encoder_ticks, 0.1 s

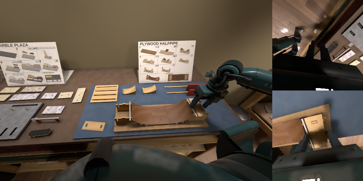R joints 117 97 -124 123 -94 83 39, 315 -404 972, 3 7 -100, -21 -98 -7, 60. L joints 64 101 -67 122 93 -85 -57, 303 444 1012, 0 0 -100, 98 19 0, 18. Torso joints 447. Base. Head -15 45. Camera 108 -21 1378, 68 -19 -71, -26 -96 0
3380,3154,639,3453,982,2991,2495,60,2773,3193,1283,3431,3102,1081,1396,18,447,0,0,2048,1874,2559

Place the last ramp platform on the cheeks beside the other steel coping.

3385,3159,651,3452,989,3005,2490,60,2768,3172,1286,3444,3092,1080,1412,58,447,0,0,2048,1874,2559
